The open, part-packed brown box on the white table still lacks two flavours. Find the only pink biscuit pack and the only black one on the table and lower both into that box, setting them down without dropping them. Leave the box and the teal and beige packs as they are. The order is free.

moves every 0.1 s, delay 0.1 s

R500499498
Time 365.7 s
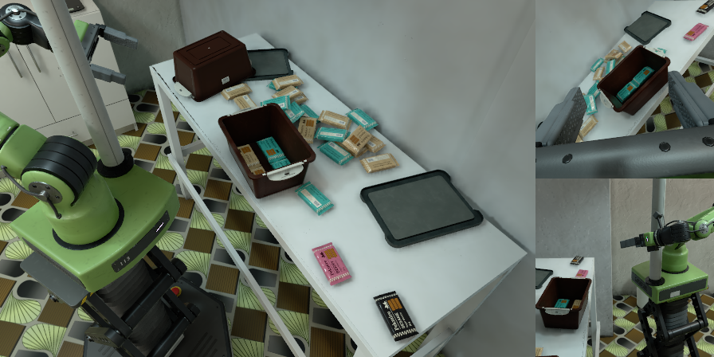C548 R422621456592539500487530405094e339586400

R501501498
R501506498e500508500
R501514499e500516500
R500521499e500522500
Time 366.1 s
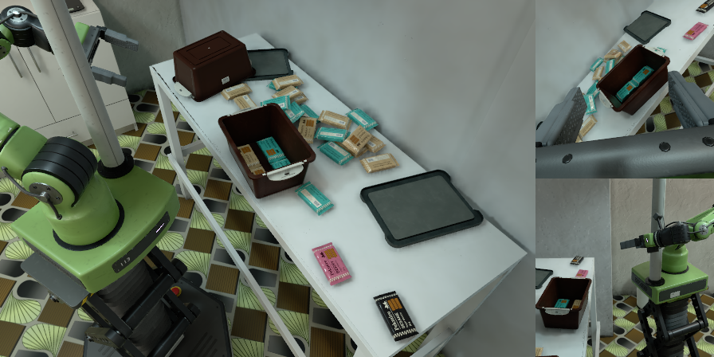C548 R422625456592539500487530405094e339589400

R500524499e500523501
R500524498e500523500
R501522498e500523500
R501520498e500522500
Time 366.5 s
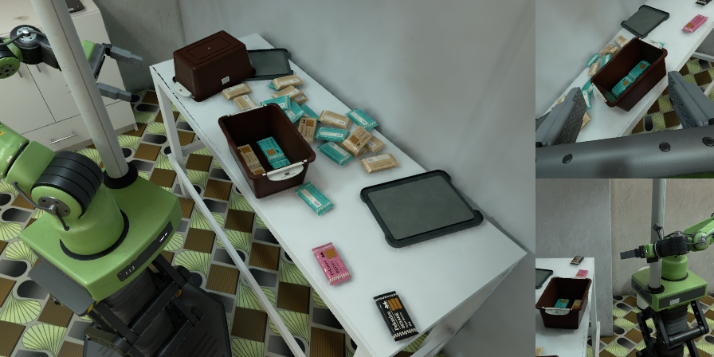C548 R422635456592539500487530405094e339599400

R501520498e500521500
R500520498e500521500
R500519498e500521500
R500518499e500521500
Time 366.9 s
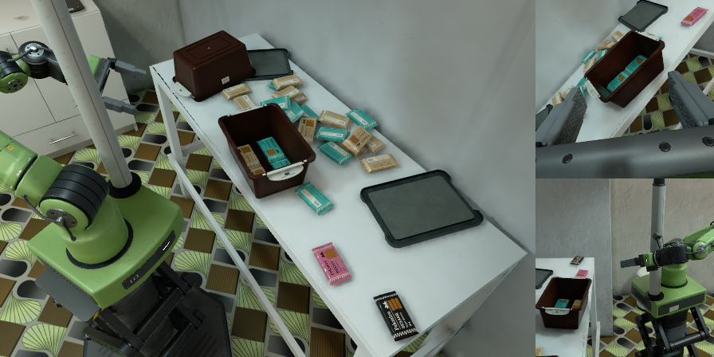C548 R422644456592539500487530405094e338608400

R500518499e500520500
R501514498e501519499
R501508498e501513498
hold
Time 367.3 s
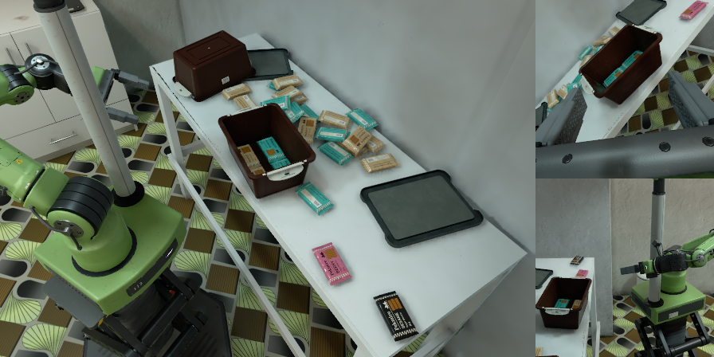C548 R422651456592539500487529405094e339616400

hold
R500499499
hold
hold
R489499498506503497478
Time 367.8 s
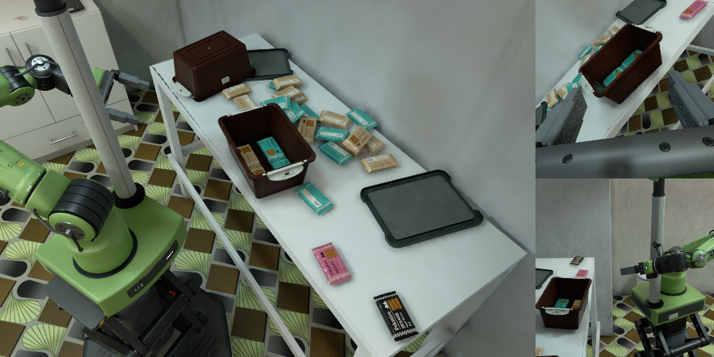C548 R422651456592539500487530405094e339616400

R477498497513506494500
R470497495516508493500
R469496492516508493500
R469493486515508493500
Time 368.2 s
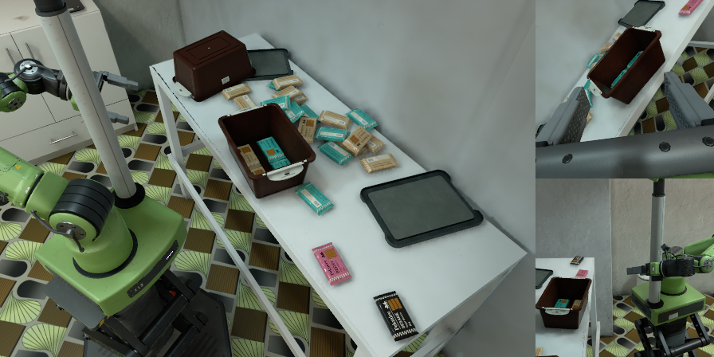C548 R412650455595532498482547414073e333624397

R469489479515508493500
R468483470515509495500
R469478462514509497500
R474475456511508500500
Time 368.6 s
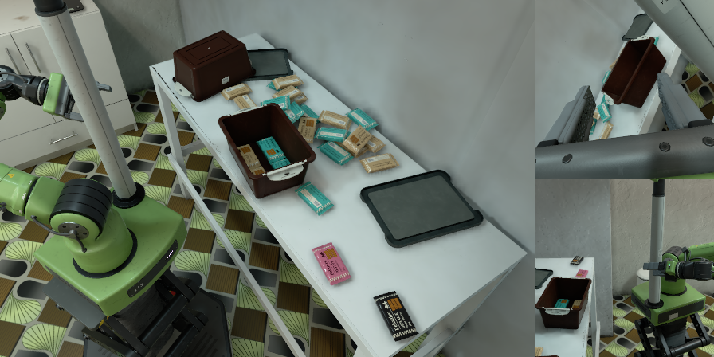C548 R398645445597524493478566429072e327633387

R480475452508506503500
R487476450505504508500
R493477448503503511500
R500480450501501514500
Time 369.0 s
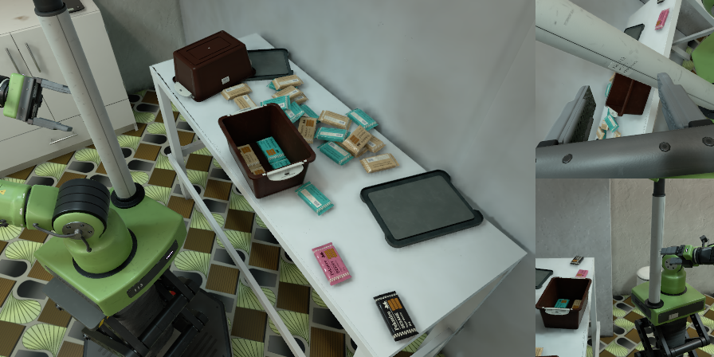C548 R390635426594532489468572438072e326637373

R506483453499499516500
R513487460498497518500
R517490467498496519500
R521493474499495519500
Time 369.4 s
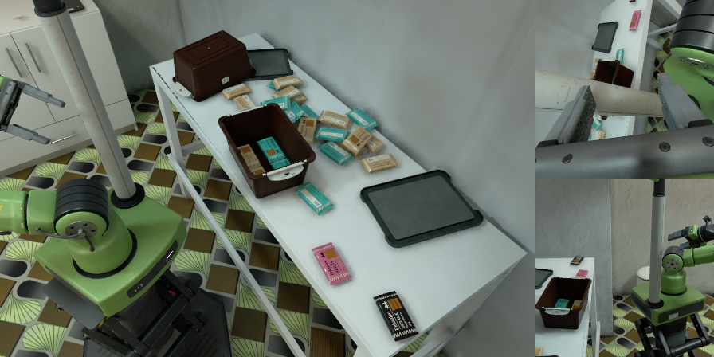C548 R392628408584554492454562437072e328634366

R524495480499495518500
R527496484500496518500
R529498488500496518500
R532499491501496518500e531458491
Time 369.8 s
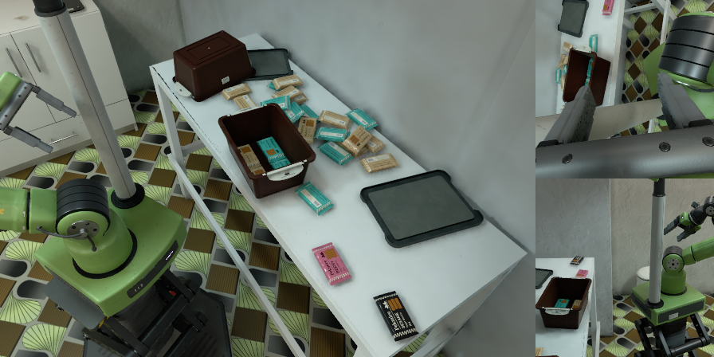C548 R402627400567575497443548433072e336621362

R535501493502497519500
R541503495503499519500
R546505496503500518500
R550508497502502516500
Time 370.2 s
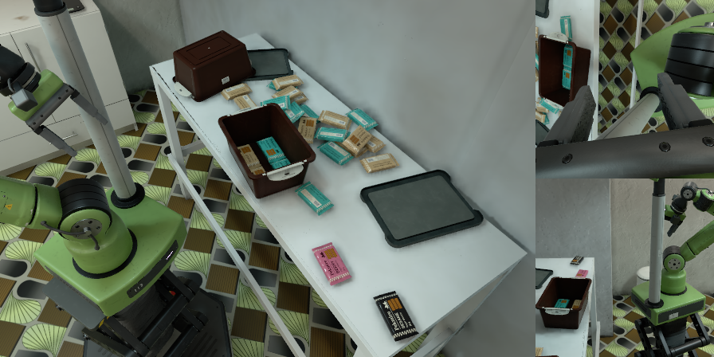C548 R418628397543590503434533433072e354602359

R551511497501504514500
R552514496500506512500
R552516495499507510500
R551518493498508508500
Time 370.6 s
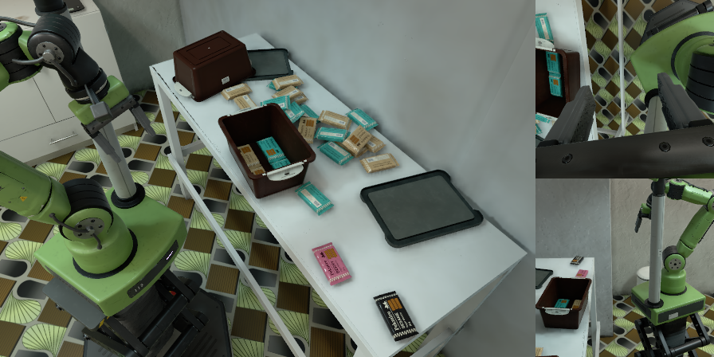C548 R440633395523597502424519438072e374589367

R550520492497508507500
R549523491496508506500
R548525489495508504500
R547526488495508503500
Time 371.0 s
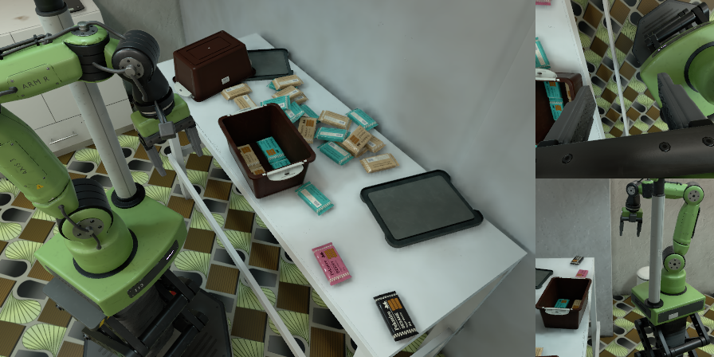C548 R461643392511599495416507446072e396583378

R546528488494508503500
R545530488494507502500
R545531488494507501500
R543532489494507501500
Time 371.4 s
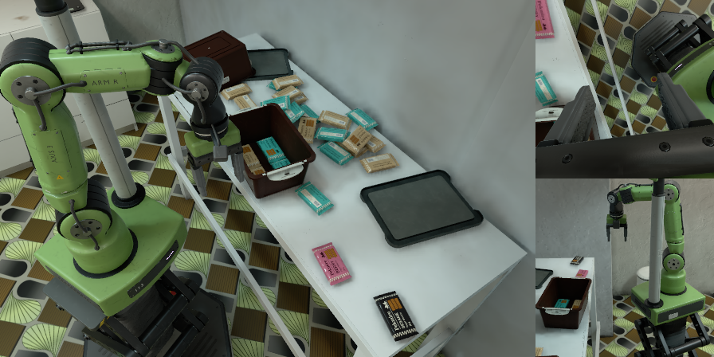C548 R480656387504599485411497455072e418584387

R542534490494506501500e551518521
R541536490494506500500
R540537492495505499500
R540538493496505498500
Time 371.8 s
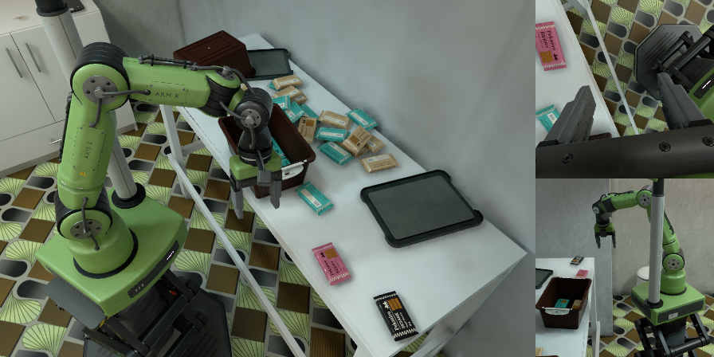C548 R498671383500597476407491464072e440593395

R539539494496505498500
R539539495497504497500
R539540497498502496500
R540539498498501495500
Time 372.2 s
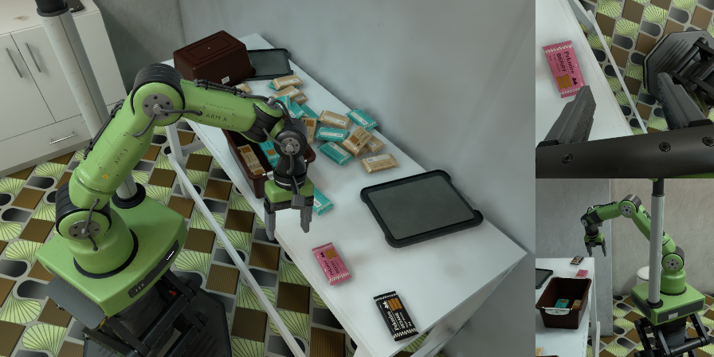C548 R515688380500596471405491471072e458607398

R540537499498500495500
R540534501498498494500
R539530503498496494500
R534523505499495494500
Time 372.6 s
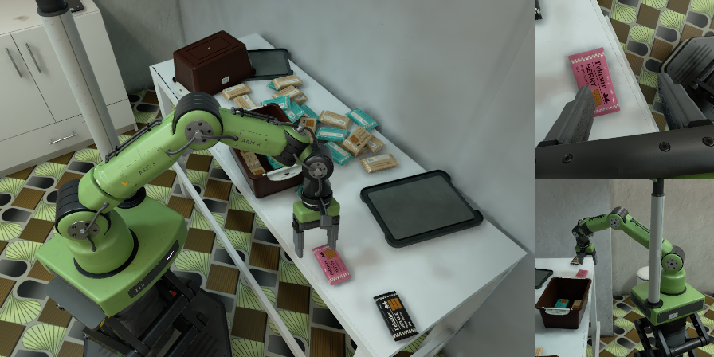C548 R532705379505594467405495470072e470624400

R527517505499495495500
R515507503500497496500
R506501502
hold
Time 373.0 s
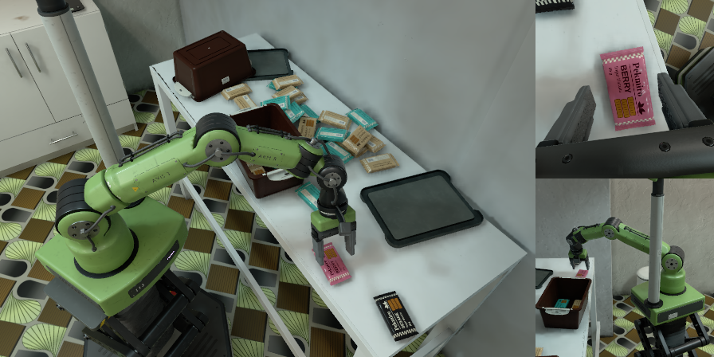C548 R541711381512593466406499465072e474632401

R499498500
hold
hold
R498497500
R497496500
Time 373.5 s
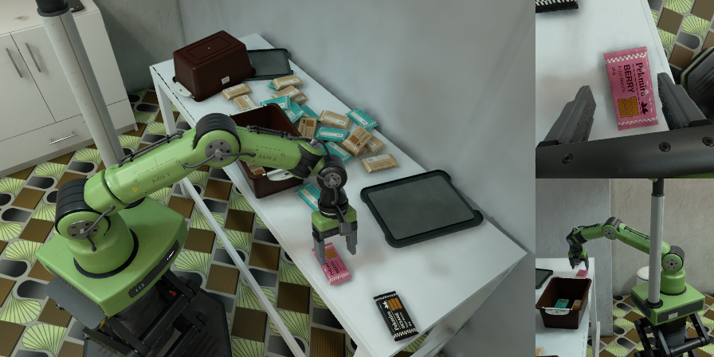C548 R542711381513593467406500465072e474631400

hold
hold
R499499499
hold
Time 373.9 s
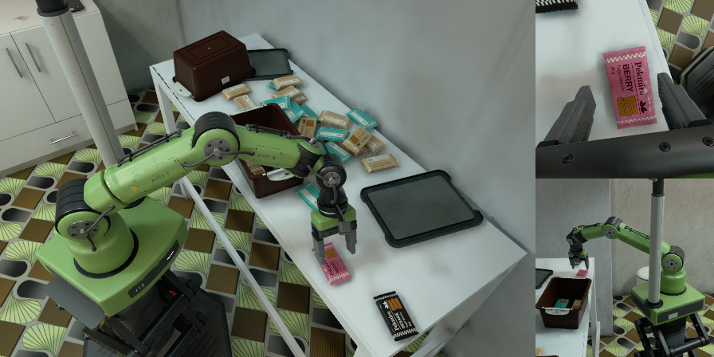C548 R541711381513593467406500465072e474631400

R497502500
R494510501
R493516501
R494518501500499500500
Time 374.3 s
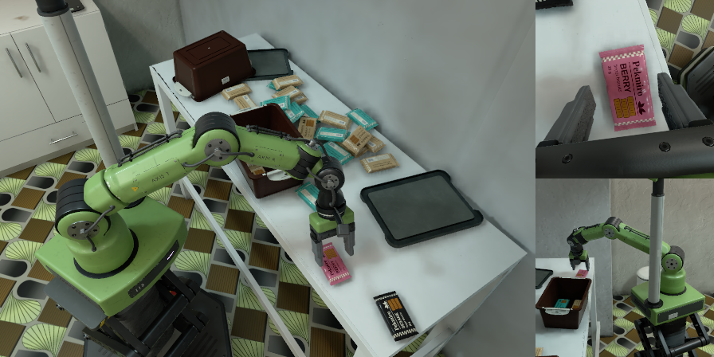C548 R540715381512593467406500465072e474632401

R497516501500499500488
R498512500
R499508499
R499503499
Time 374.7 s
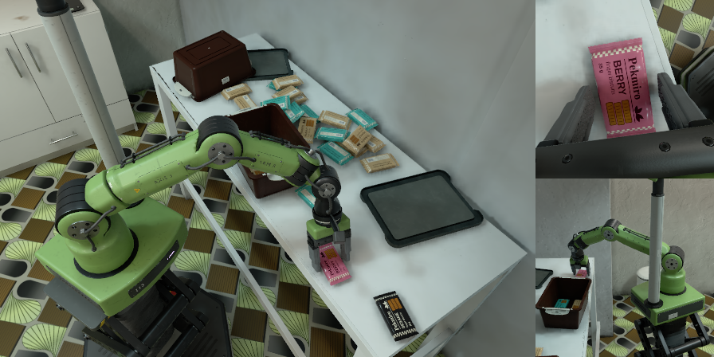C548 R539721381512593467407499464064e475634401

hold
R499498500500500499492
hold
hold
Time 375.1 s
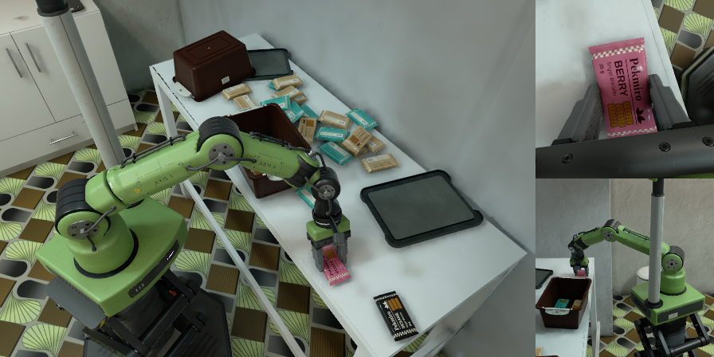C548 R539721381513593467407500464053e475634401

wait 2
R496491500
R492484500
R489476502
R487471505
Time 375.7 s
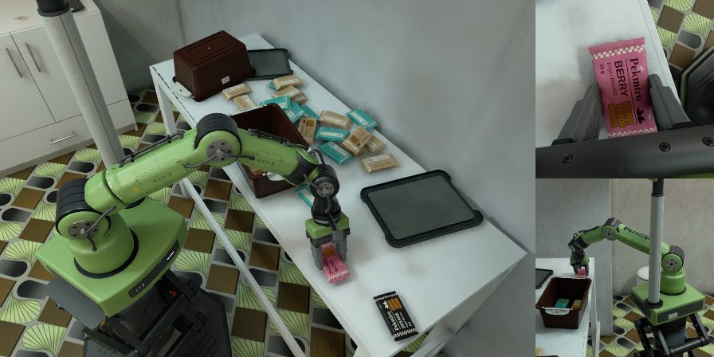C548 R538717381513593467407500464053e472629402

R485467511500498500500
R483466515500495501500
R485470518500492501500
R488477516500491500500
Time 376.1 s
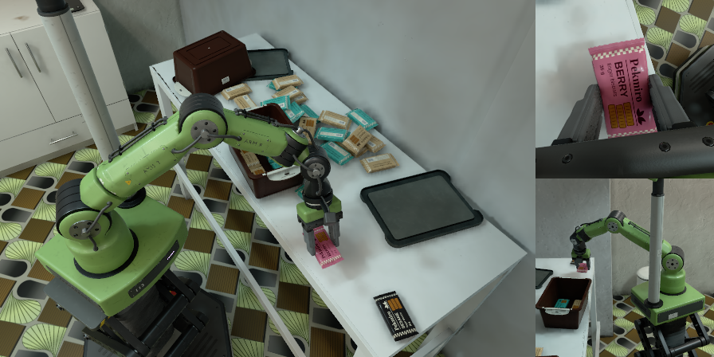C548 R532704387515593467409500459053e465618404

R493487510500493500500
R497494503
hold
hold
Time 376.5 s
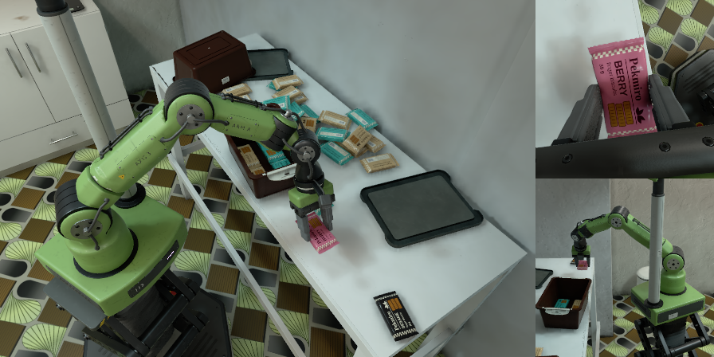C548 R530700390517593469412500452053e462615405

hold
R493489512501490500500
R488479524501478501500
R484473533501469501500
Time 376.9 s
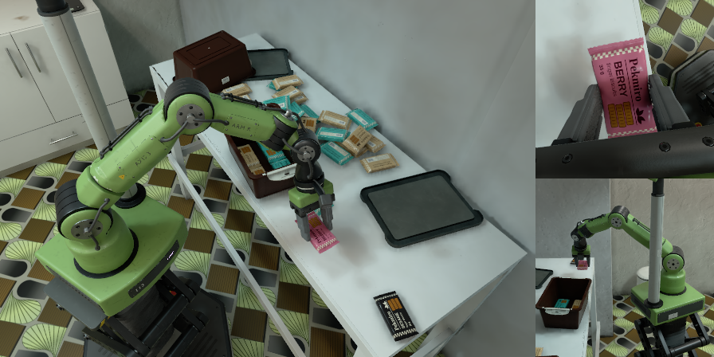C548 R529697394520594471417500444053e458610406

R484474537501465501500
R483475539501464501500
R483477541501464501500
R483480543501464502500
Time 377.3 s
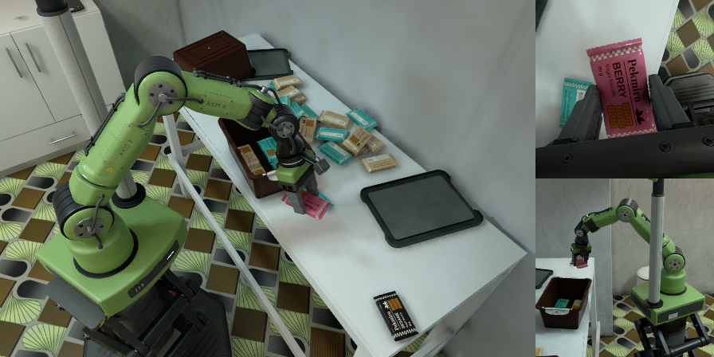C548 R522687409530594485455500411053e446601407

R482483544501464502500
R482486545500464502500
R481489546500464501500
R480494549500468501500
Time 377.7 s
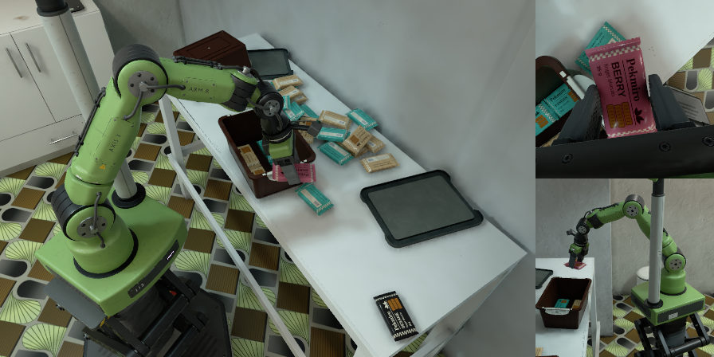C548 R515680429531595502507499400053e441597408

R480500551500473501500
R482508546500483501500
R485513537501492501500
R491509521
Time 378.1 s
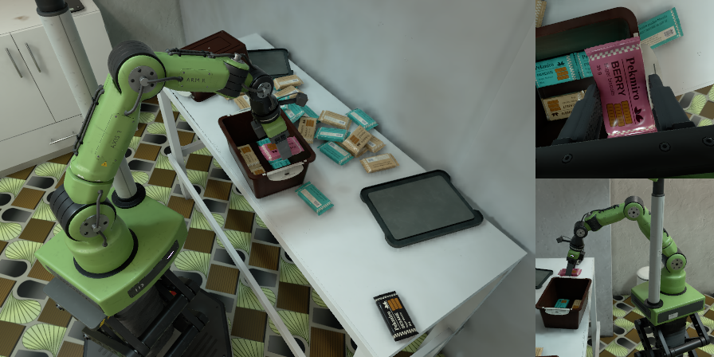C548 R508682449527596511540500408053e440600414

hold
hold
hold
hold
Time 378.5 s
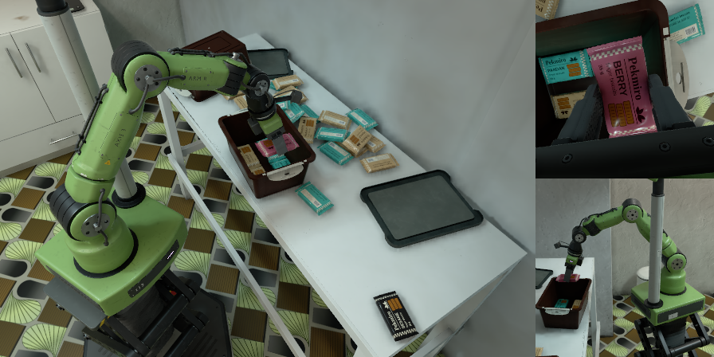C548 R507684452526596512540500408053e440600415

hold
hold
R495513510e505507507
R492529519e508514515
R492541520e510519520
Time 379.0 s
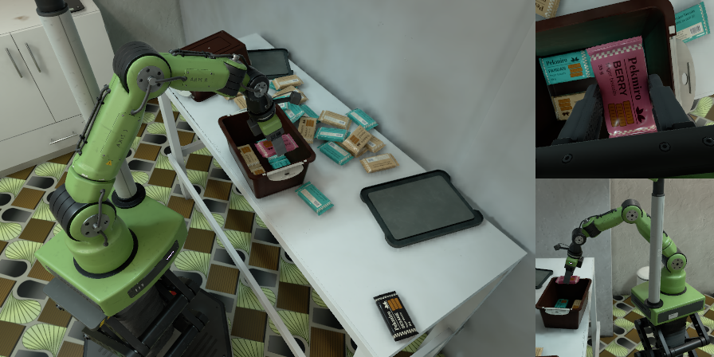C548 R505690456526596512540501408053e442603417

R494544514e511520519
R496539506e511519515
R497532502e510516511
R498525500
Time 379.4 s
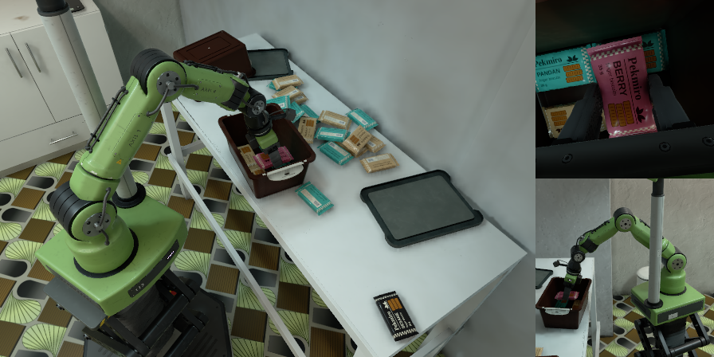C548 R504707460526596512540500408053e446610424

R499520500
R499515499
R499511499
R499505499
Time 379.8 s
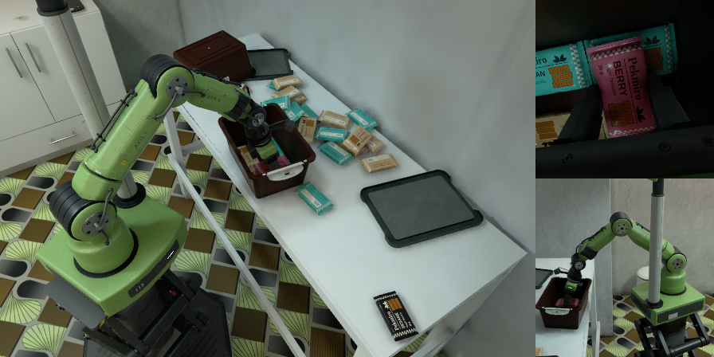C548 R504715460527596512540500408053e449614426

hold
R499498500
hold
hold
hold
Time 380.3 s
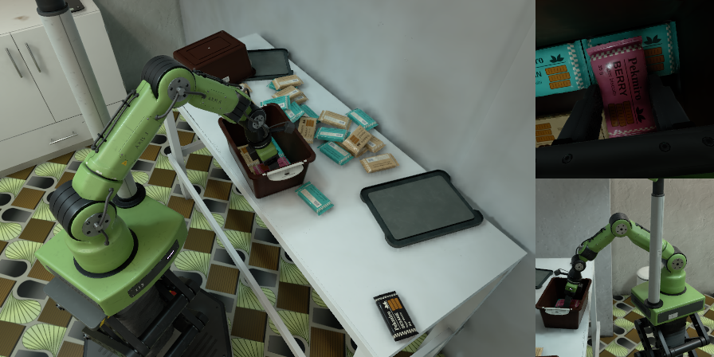C548 R504715460527596512540500408053e449614426

R499499499500500500513
hold
hold
hold
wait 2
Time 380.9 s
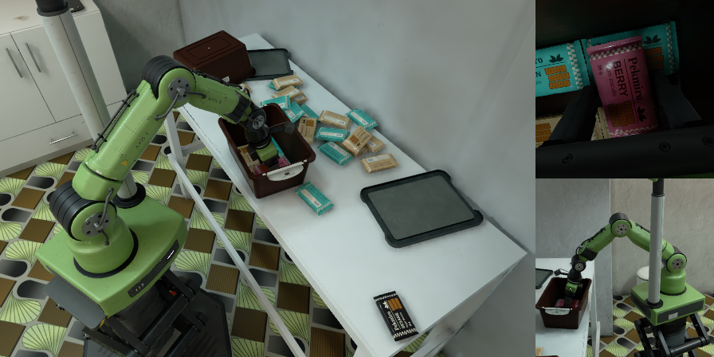C548 R504715460526596512540500408066e449614426

R499493500
R499484500
R499472499
R500462497
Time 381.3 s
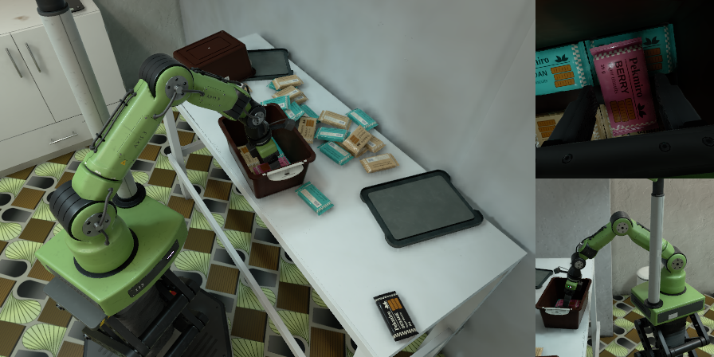C548 R504709460526596512540501408066e447611424

R502454494
R506448489500501499500
R511449480500504498509
R517456470501508498500
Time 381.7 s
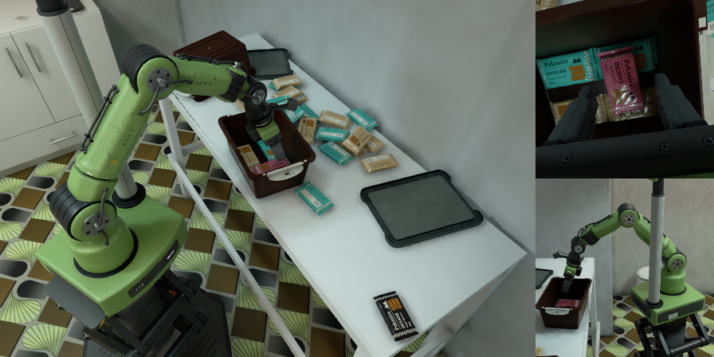C548 R507689456528595512538500408066e442602417

R524467462501511497500
R528478456501514495500
R529487452501516495500
R529494450501516495500
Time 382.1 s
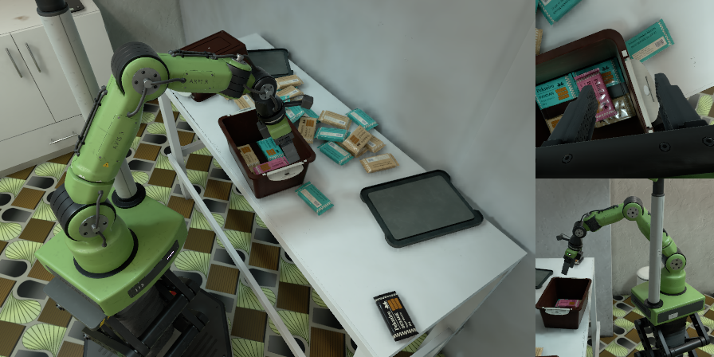C548 R518679438535593507519500402069e442599409

R530500450501516494500
R530504450500516494500
R529507450500516494500
R529509450500516494500
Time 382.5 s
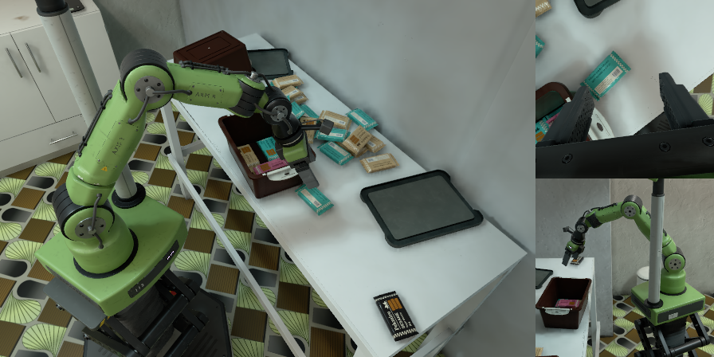C548 R531681416543590498496500400075e447600405

R528511450499516494500
R528513451499516494500
R527514452499515494500
R526515451498515494500
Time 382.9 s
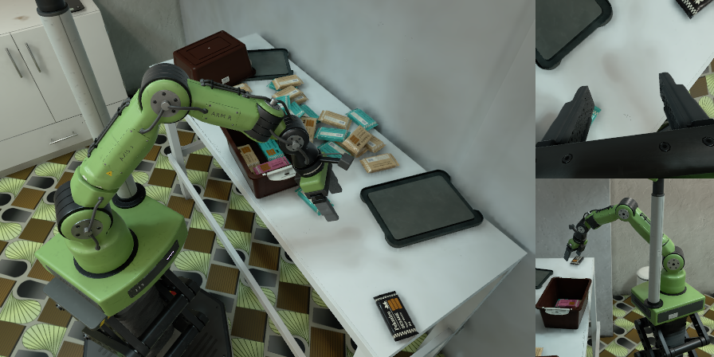C548 R543687396549586487473500404075e456606401

R526516451498516495500
R526517452498515495500
R527518453498513495500
R526518454498510496500
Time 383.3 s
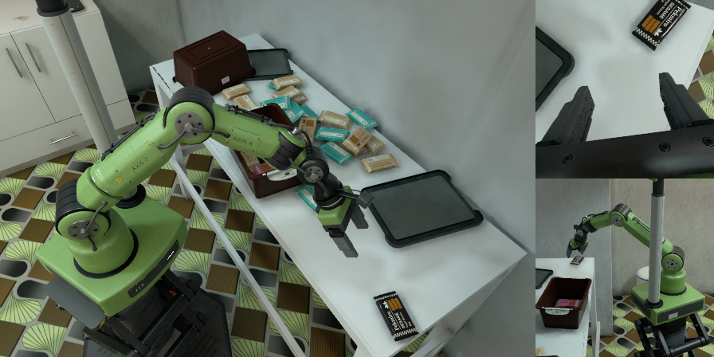C548 R555695375550582473453500412075e467617397

R524519455499506498500
R523518458499503499500
R520516465
R516514472
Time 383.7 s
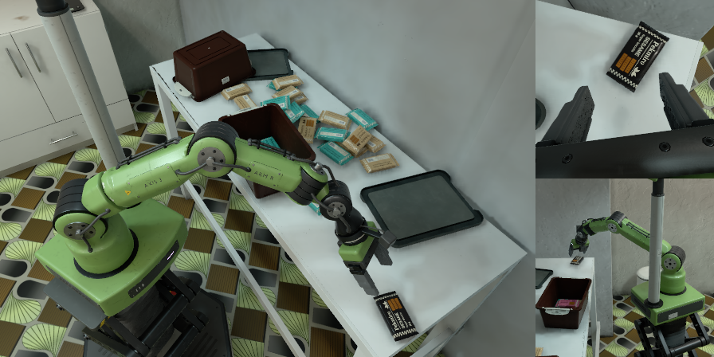C548 R565703357549581469447499415075e476631387

R510509482
R504503492
hold
hold
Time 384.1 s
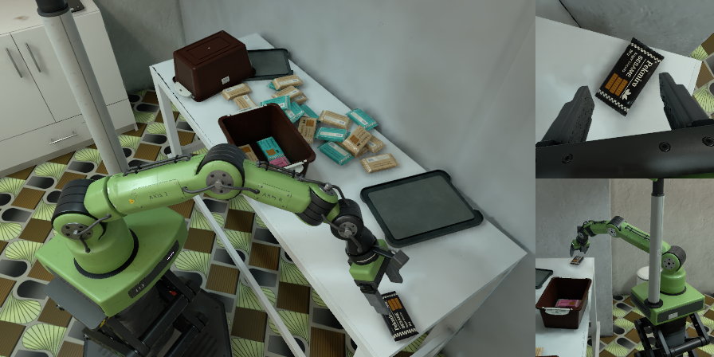C548 R568706352550581469448499415075e478636383

hold
R504502496500500499460
R510506493501500499460
R511511492501500500460
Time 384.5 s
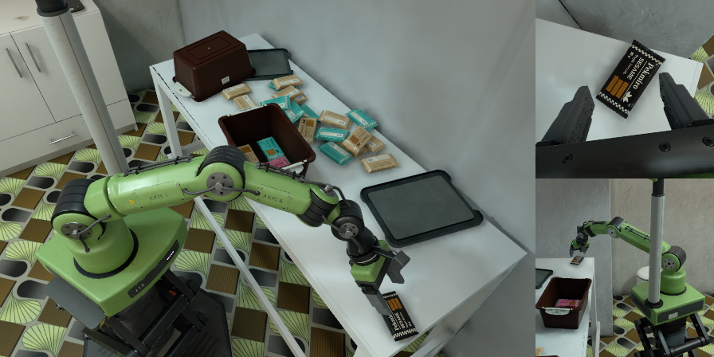C548 R570707351550581469448500415067e479640381

R510512493500500500460
R507512495500500499460
R504512497
R501510498
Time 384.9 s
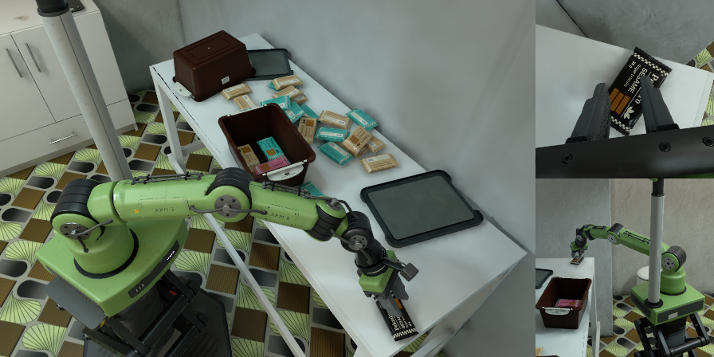C548 R574713349550581470448501415035e481649378

R500507499
R499505500
R498504500
hold
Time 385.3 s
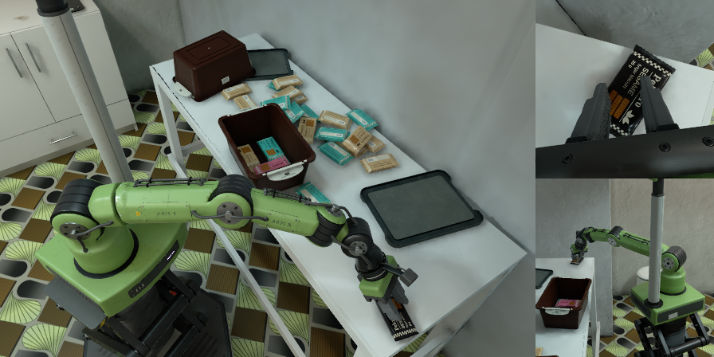C548 R574716349551581470448501415032e482652378

hold
hold
hold
hold
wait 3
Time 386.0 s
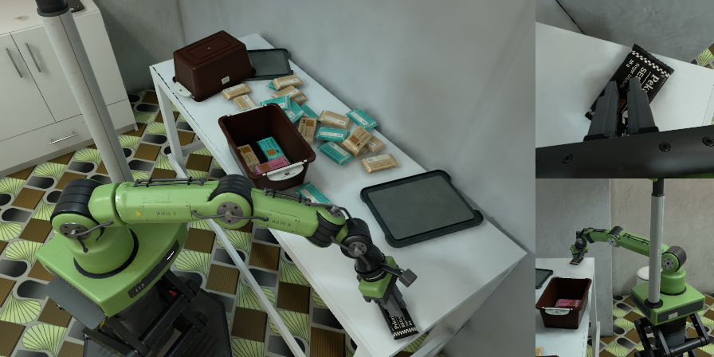C548 R574717349551581470448501415013e482652378

R499500500
hold
R498500500
hold
hold
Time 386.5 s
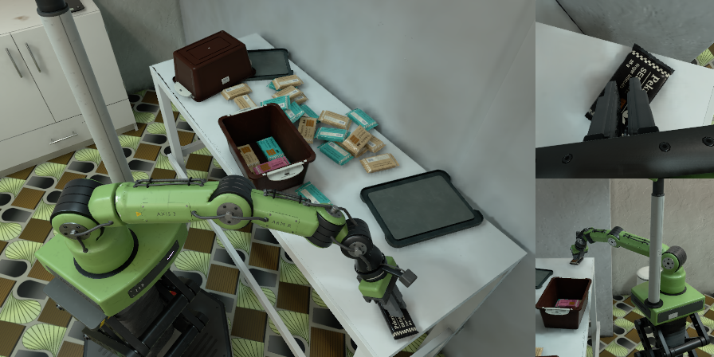C548 R574717349551581470448501415013e482652378

hold
R493500502500497501500
R486500505501494502500
R478500508502491503500
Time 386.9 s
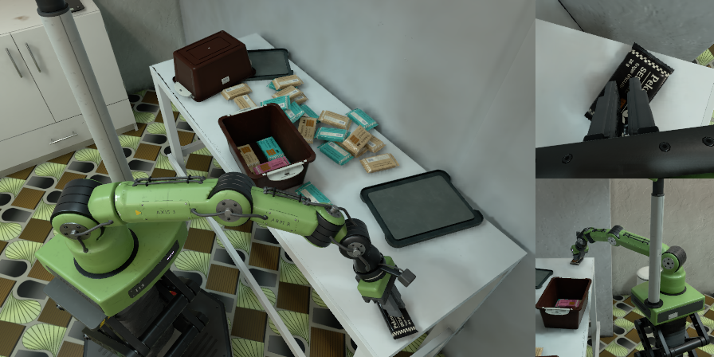C548 R572717350551581472451500413013e481648379

R472500510502490504500
R470500511502489505500
R472500511502489505500e491475498
R476500509502491504500
